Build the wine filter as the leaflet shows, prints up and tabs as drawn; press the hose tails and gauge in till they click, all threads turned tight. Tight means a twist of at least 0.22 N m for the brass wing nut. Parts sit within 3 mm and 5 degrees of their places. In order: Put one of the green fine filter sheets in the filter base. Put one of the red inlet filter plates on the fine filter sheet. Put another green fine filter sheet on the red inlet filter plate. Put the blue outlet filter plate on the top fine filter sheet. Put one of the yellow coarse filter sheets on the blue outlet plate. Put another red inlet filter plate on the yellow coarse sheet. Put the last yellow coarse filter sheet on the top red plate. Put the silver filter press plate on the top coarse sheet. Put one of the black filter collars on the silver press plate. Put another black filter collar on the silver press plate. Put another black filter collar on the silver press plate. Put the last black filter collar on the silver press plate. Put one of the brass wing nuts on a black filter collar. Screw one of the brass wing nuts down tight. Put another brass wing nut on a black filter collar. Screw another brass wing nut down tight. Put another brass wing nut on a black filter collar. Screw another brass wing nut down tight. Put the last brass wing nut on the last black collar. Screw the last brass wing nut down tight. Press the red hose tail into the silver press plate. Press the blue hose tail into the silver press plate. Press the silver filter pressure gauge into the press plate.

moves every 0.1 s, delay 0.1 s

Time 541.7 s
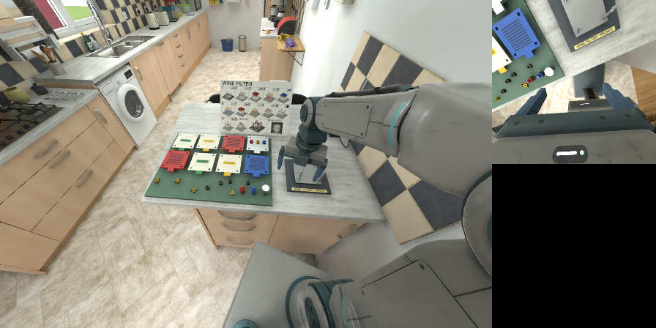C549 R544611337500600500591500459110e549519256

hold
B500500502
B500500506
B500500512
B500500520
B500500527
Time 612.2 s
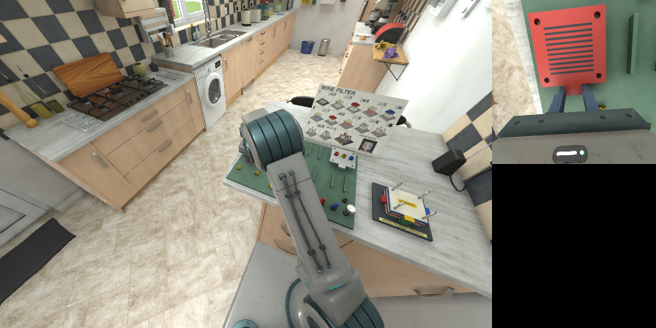C549 R508660393507598516590501457031e514552311

hold
R500489500
R501477500
R508469498500503500500
R517470493500506500500
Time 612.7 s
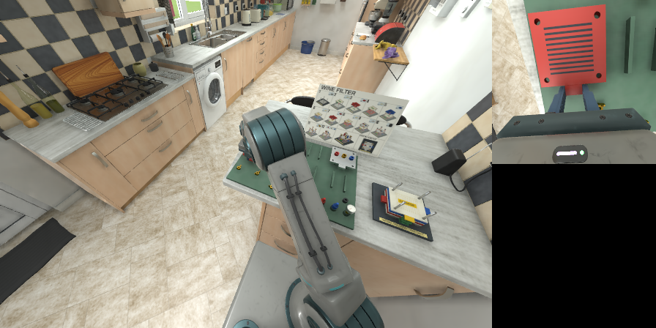C549 R509654393507598516590501457031e515549309

R532475488500511500500
R545480483500515499500
R554487480500517499500
R556492479500518500500
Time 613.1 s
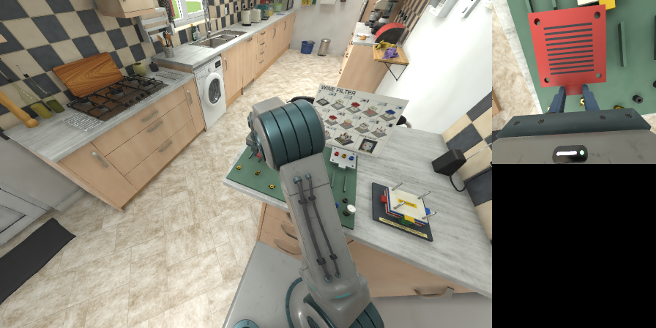C549 R522645387510598514582500442031e521541303

R556494478500518500500e514486489
R556494478500518500500
R555494478500517499500
R556494479500517499500
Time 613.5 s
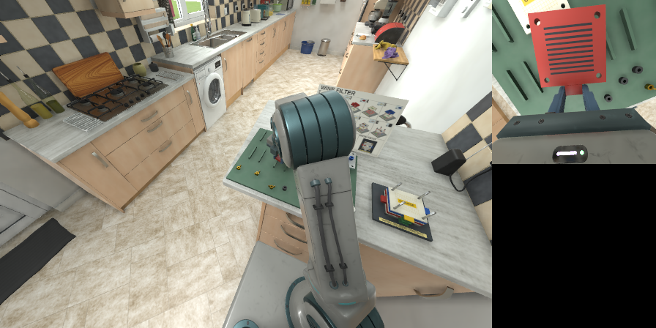C549 R545643379512599512565501424031e527536299

R556494478500517500500
R556494478500518500500
R556495478500518500500
R555495478500518499500
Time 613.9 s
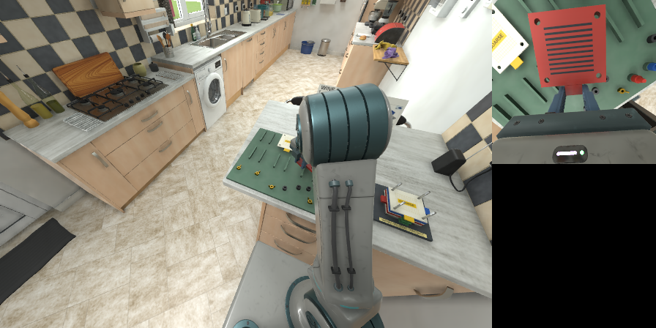C549 R567641370515599508545501410031e534533297

R556494478500517499500
R555494478500517499500
R555494479500518500500
R555494479500518500500e515503506
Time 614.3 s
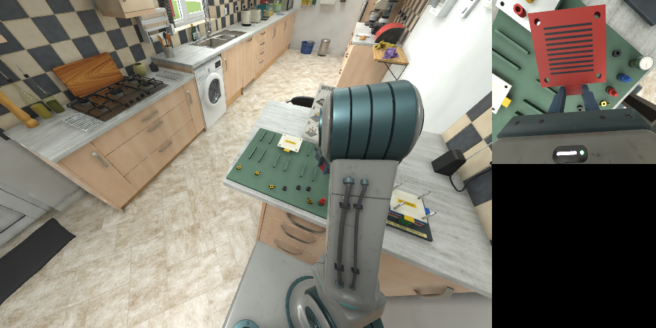C549 R589639361517599504522501402031e542532297

R556494478500517499500
R555495478500517499500
R556494478500518499500
R556494479500518499500
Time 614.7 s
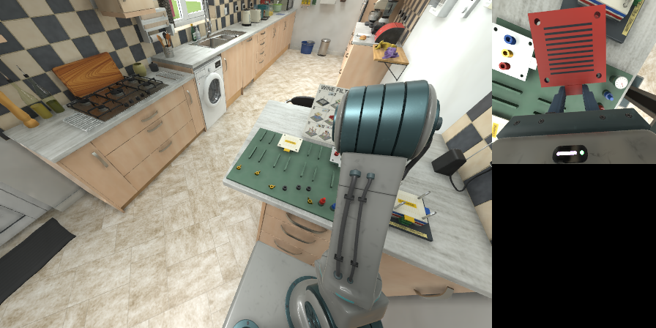C549 R612636353517599500497501400031e549534301

R555494478500517499500
R555495478500517499500
R554495479500517500500
R550495480500516500500
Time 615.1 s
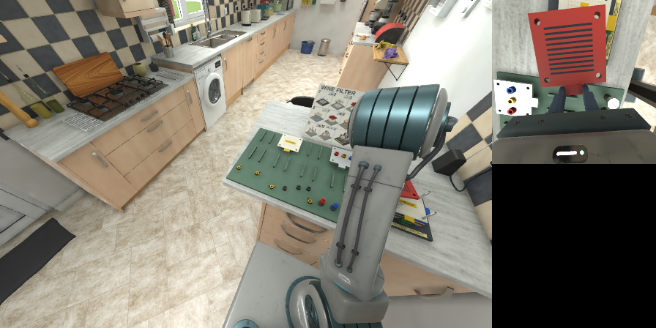C549 R634634344517598496473501404031e559538305

R540496484500513499500
R528496489500509499500
R514498495
R506499498
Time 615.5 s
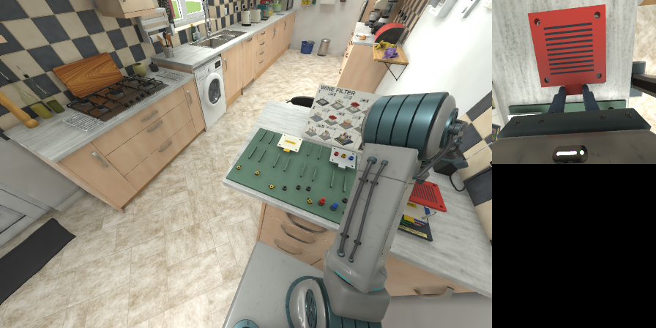C549 R649633338516599493457500410031e567541307

hold
hold
hold
R499500500
R498502500
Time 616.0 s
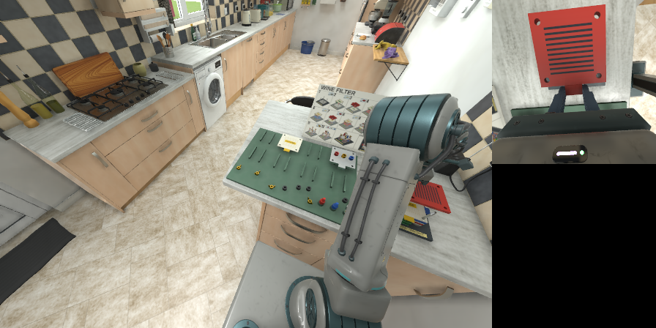C549 R649633338516598493457500410031e567541307

R498504500
R498505499
R498505499
R497505499
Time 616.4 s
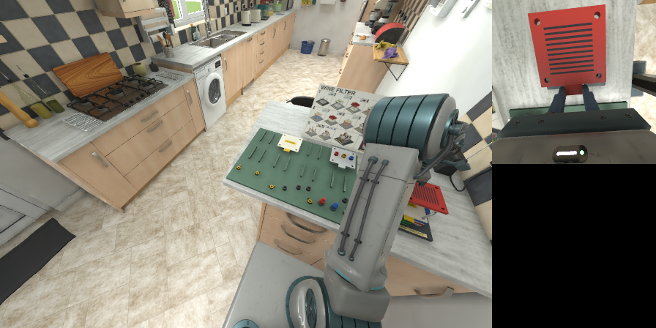C549 R648635338516598493457501410031e566541308

R498505499
R499505500
R500505500
R500505500
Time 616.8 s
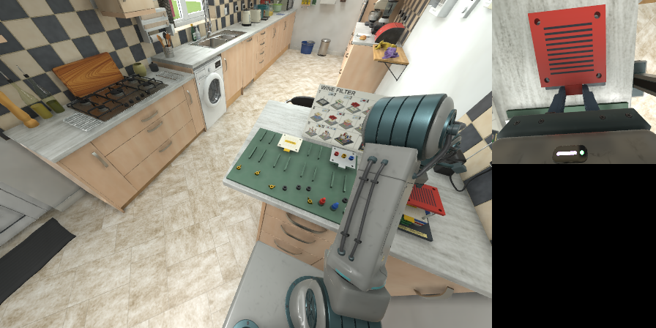C549 R648637338516598493457500410031e567542308

R500505500
R500505500
R500506500
R500505500
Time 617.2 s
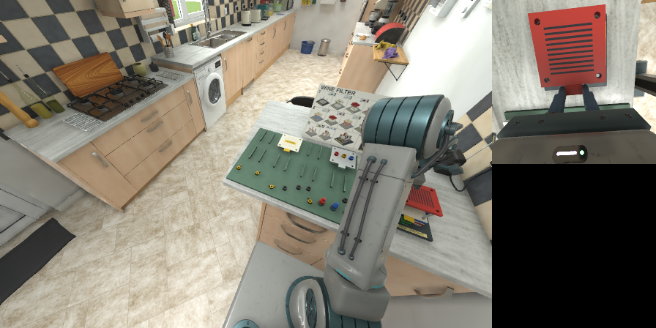C549 R648639338516598493457500410031e567543309

R500504500500501499500
hold
hold
hold
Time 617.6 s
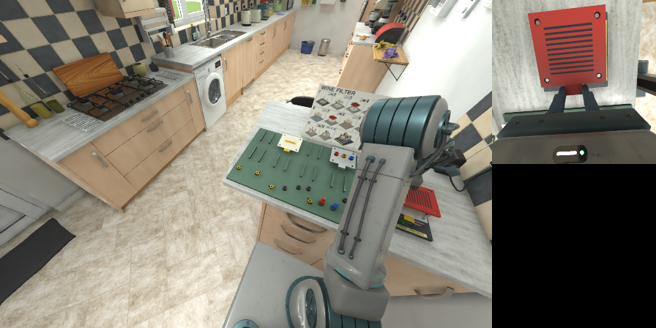C549 R648641338516598493457501410031e567543310

R500509499e500505506
R500518499
R499524500499500500500
R500522500
R500517499
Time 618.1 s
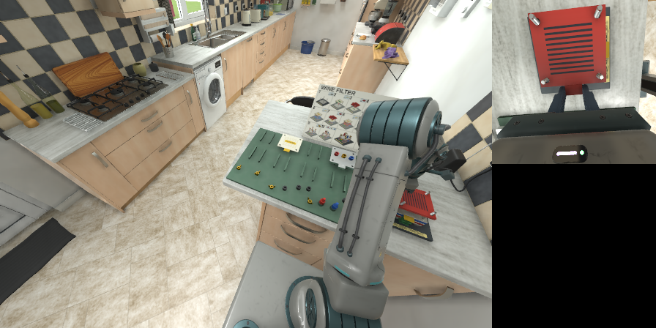C549 R647648338516598492457500410031e568547313

R500512500
R500506500
hold
hold
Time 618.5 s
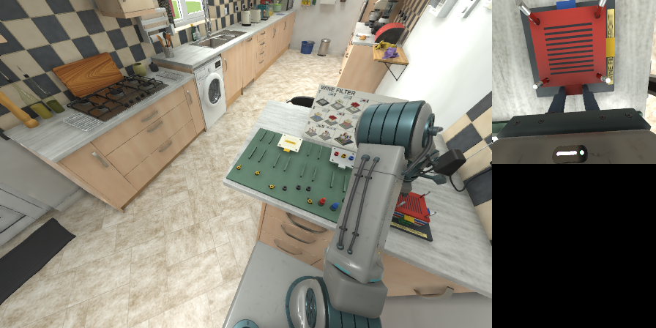C549 R648652338516598492457500410031e569548314

hold
R500500500500500500513
hold
hold
hold
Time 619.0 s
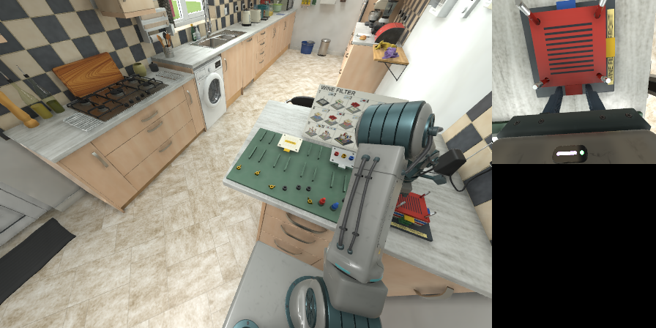C549 R648652338516598492457500410044e569548314

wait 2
R499492500500499500500
R497484503500498500500
R488483510500494500500
R478489519500489500500
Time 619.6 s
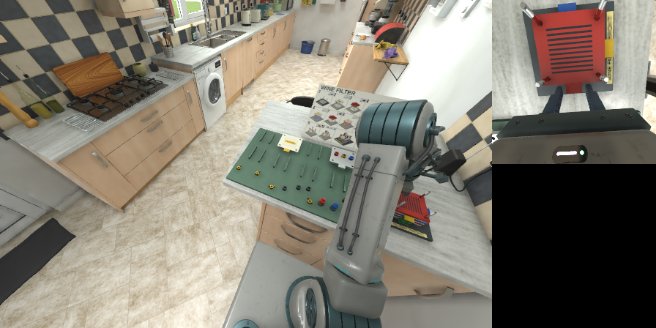C549 R647648339516598493458500409044e567546313

R468496527500484500500
R463500532500481500504
R460502533500480501500
R459503535500480501500
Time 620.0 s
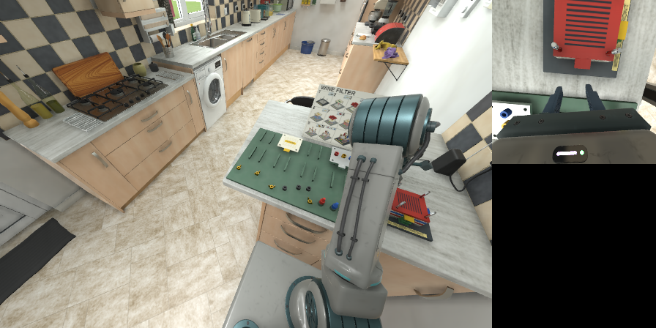C549 R634647350518598497480500402048e560543311

R460503534500480500500
R459503534500480500500
R459502534500480500500
R460502535500480500500
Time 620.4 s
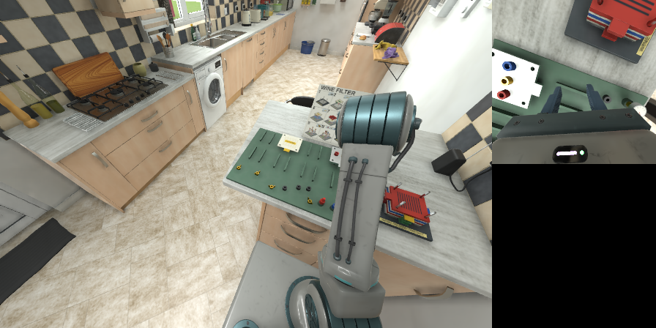C549 R618648363518598501508500400048e553542311

R460503534500480500500
R459503534500480501500e485505506
R459503534500480501500
R459503534500480500500
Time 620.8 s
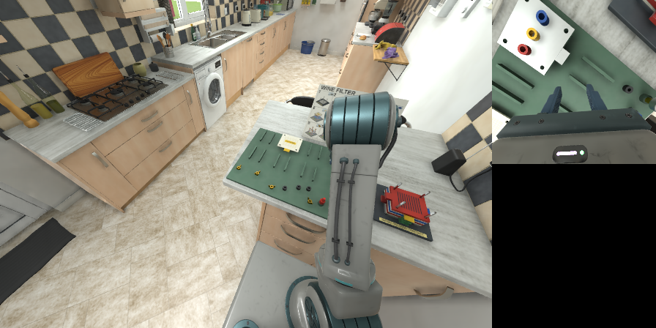C549 R601649377516599506535500406048e547544314

R459503534500480500500
R459502534501480500500
R459502534501480500500
R459503534500480500500
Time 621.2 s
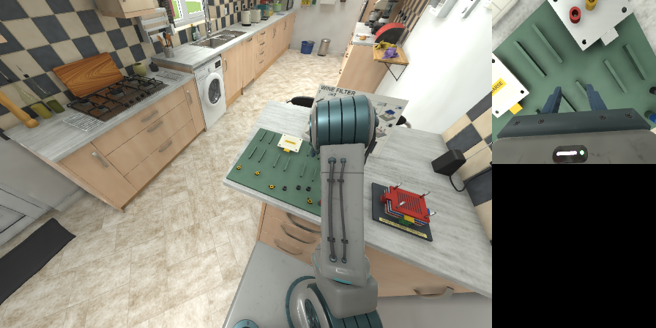C549 R584650391514598511560500420048e543548317

R459503534500480501500
R459503534500480501500
R460502533500481500500
R462503531500482500500
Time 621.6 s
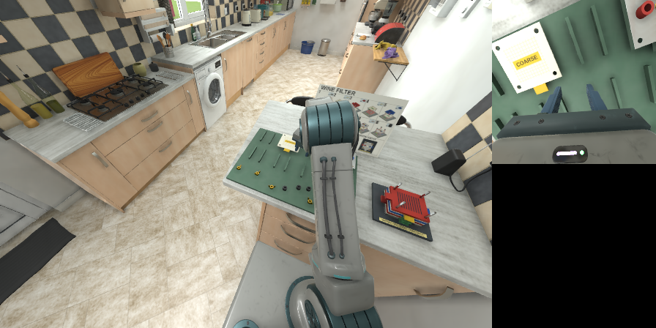C549 R568651404510599513579500439048e540554322

R469502525500485500500
R480501517501490500500
R490500508501495500500
hold
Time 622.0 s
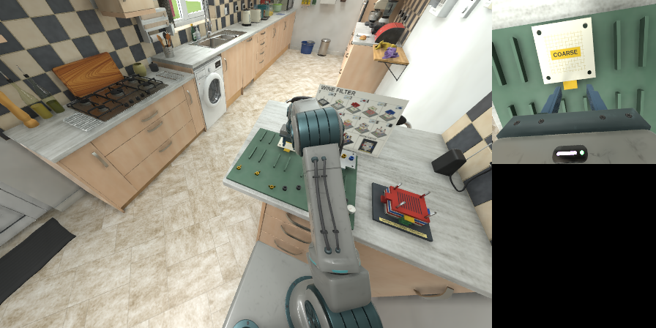C549 R557652413508598515589500455048e539558325

hold
hold
R500500500
R500502500
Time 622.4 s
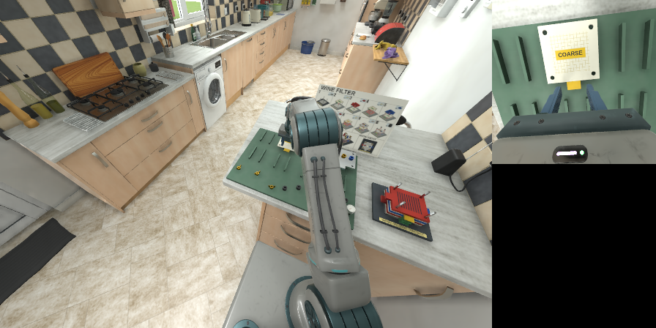C549 R557652413508598516589500455048e539558325

R500511500500499500500
R500520499500498500500
R500523499
R500518500
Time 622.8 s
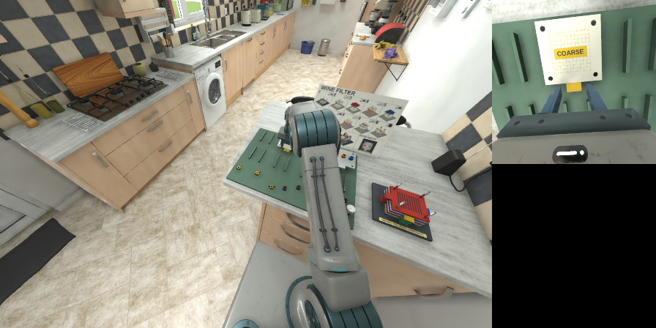C549 R556658413508598516590500457048e539561326

R500509500
hold
R500500500
R500500500500500500467
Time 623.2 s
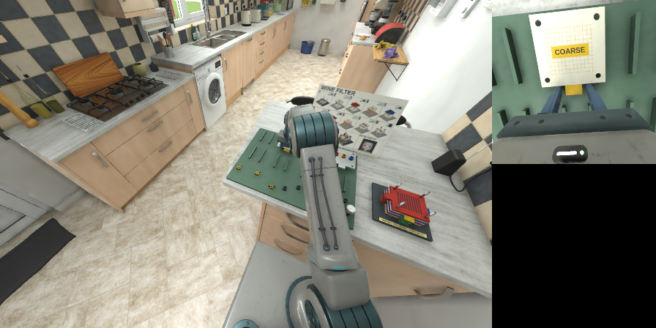C549 R556660413508598516590500457048e539562327

hold
hold
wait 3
R500489500
R502479498
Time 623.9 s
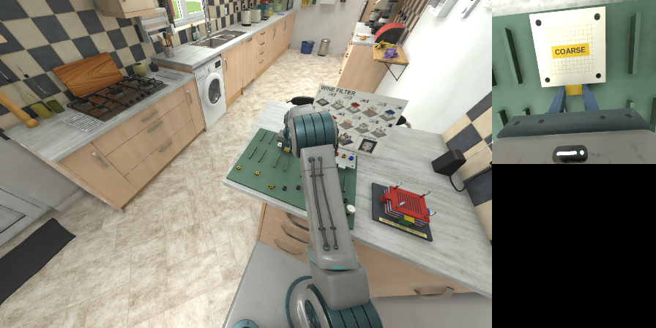C549 R556660413508598516590500457031e539561327

R508473492
R516476484
R527481474
R536486466
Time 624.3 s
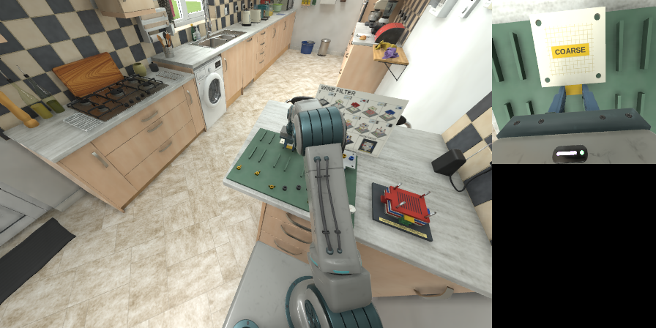C549 R561651409508598516590500457031e542553321

R541489461e516474477
R542491460e516476477
R541492459
R541492460
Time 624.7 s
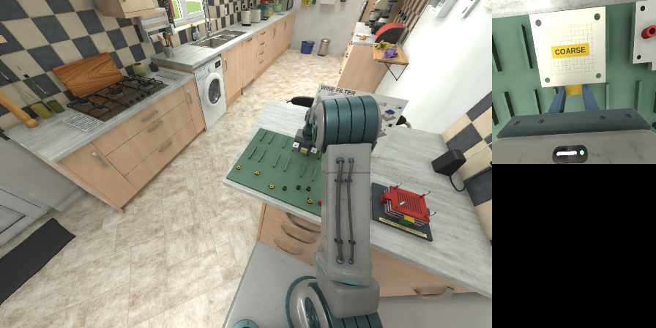C549 R577647394508598516590500457031e549543312

R541492460
R541492460
R541492460
R541491460
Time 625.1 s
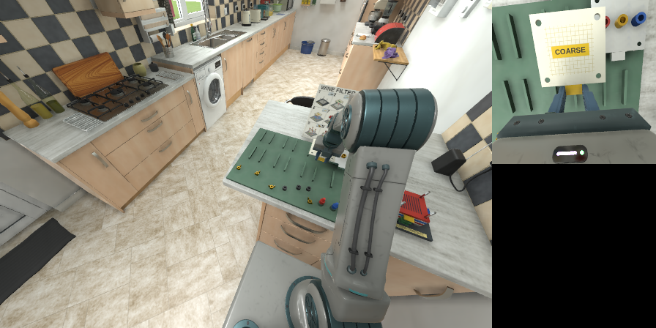C549 R593643378508598516590500457031e557536302

R541492460
R541492460
R541492460
R541492460
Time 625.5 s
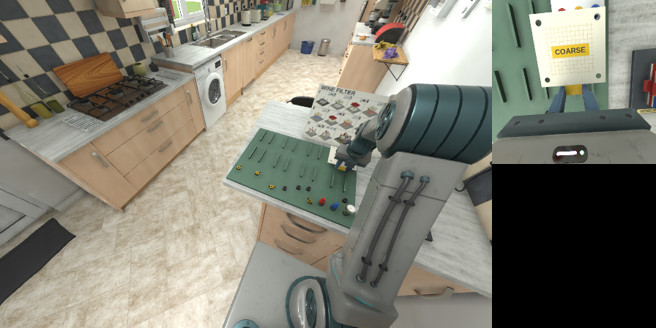C549 R610640362508598516590500457031e564531293

R541492460
R541492460
R541492460
R541492460499500500500
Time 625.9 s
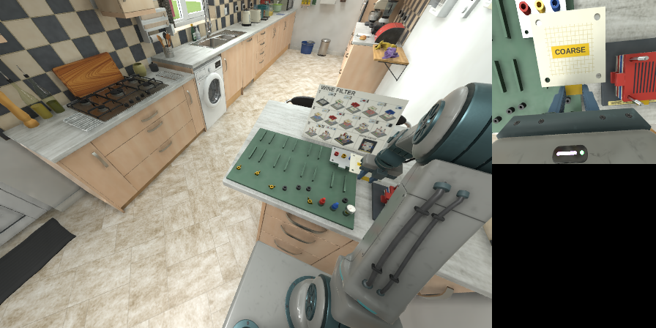C549 R626637346508598516590500457031e571529286

R542492460e514499490
R542492461e514500491
R541492460e516501490
R540492461e517502490
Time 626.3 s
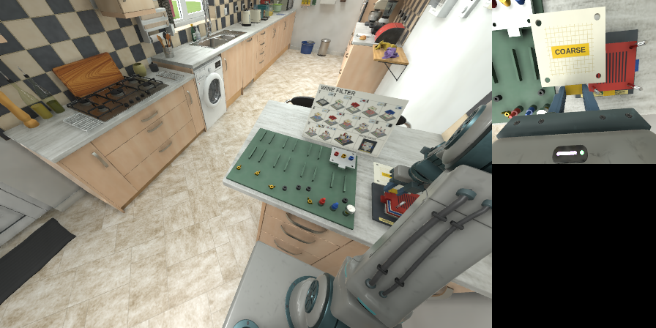C549 R643634330508598515590500457031e577529281

R535494466
R528499472
R518505483500500500500
R508510492
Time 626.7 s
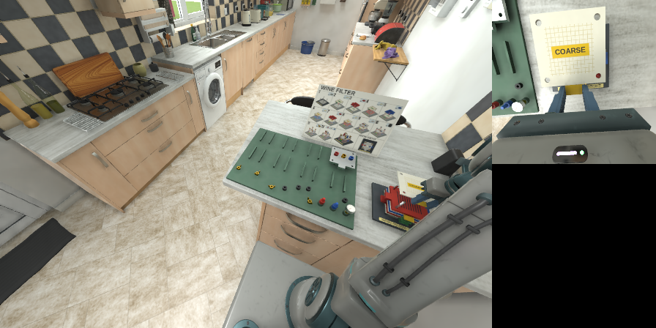C549 R656632317508599515590500457031e583530279

R502508498
hold
hold
hold
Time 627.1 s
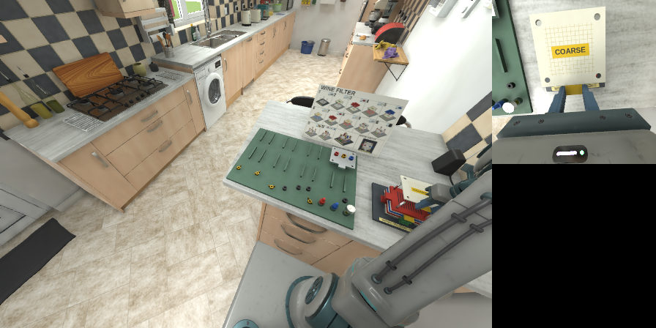C549 R657635316508598516590500457031e584530279

R499502499
R499503498
R499503496
R499503496
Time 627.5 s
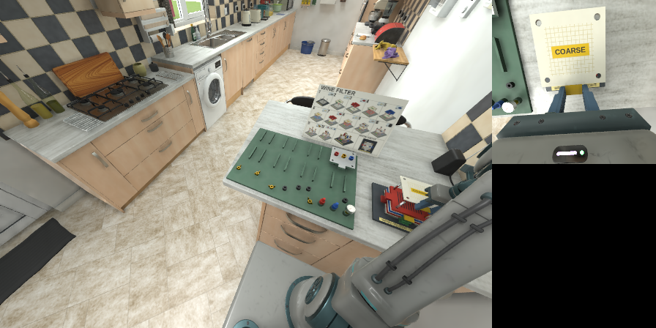C549 R657636315508598515590500457031e584530279

R498504497500500499500
R499504498
R499504498
R500505499
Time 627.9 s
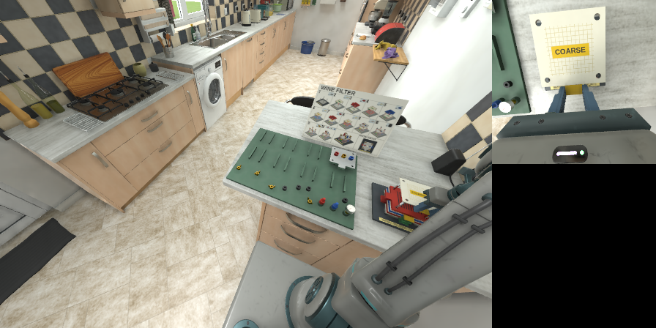C549 R657637314509598515590499457031e584530279

R500505500
R500505500
R500505500
R500506500
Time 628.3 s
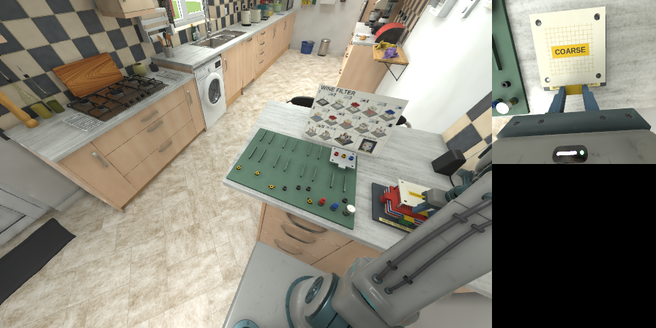C549 R656639314508598515590499457031e585531280

R500506500
R500505500
hold
hold
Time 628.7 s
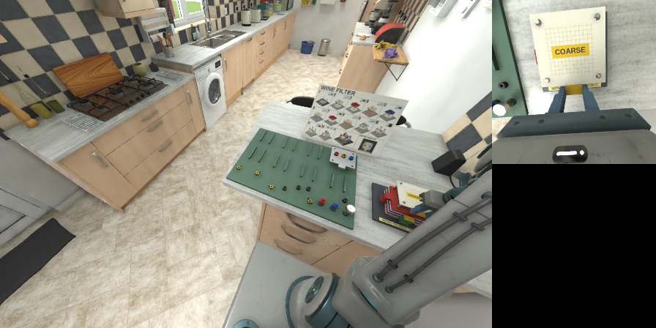C549 R656641314508598515590499457031e586531280

hold
R500507500
R500515500
R500519500
R499517499
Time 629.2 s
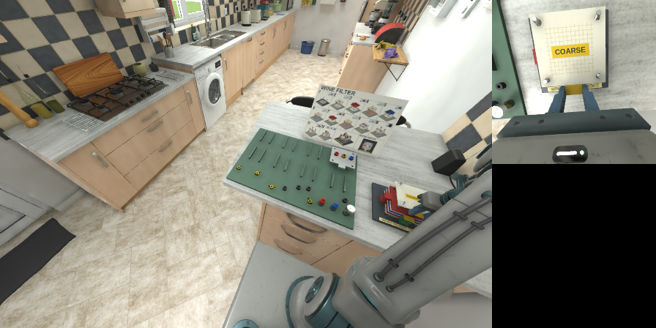C549 R656645314508598515590499457031e588533282

R499513499
R500510500
hold
R500502500
